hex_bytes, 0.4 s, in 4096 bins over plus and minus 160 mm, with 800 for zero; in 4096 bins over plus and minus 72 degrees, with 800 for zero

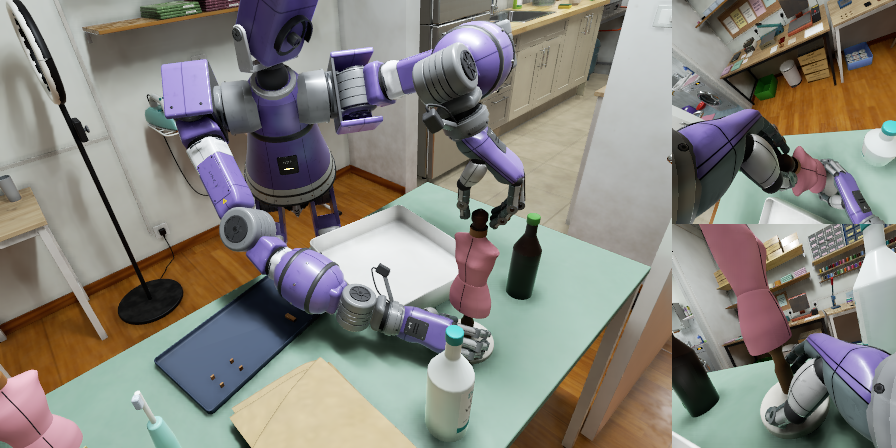R 199 630 559, 78 52 34, 53 -25 -81, 63, tips 16 9 124, 21 87 125, 4 87 125, -12 88 122. L 196 365 550, -17 98 5, -93 -18 32, 30, tips 15 -24 124, 21 -69 125, 4 -69 125, -13 -70 122. Base. Camera 661, -5 55 84, 100 9 0

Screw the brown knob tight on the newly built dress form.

8008008008008008004A37F77F47F980080080080080080080C7F88037E67F78038038E62C9B1B800800800800800800800800800800800800800800800
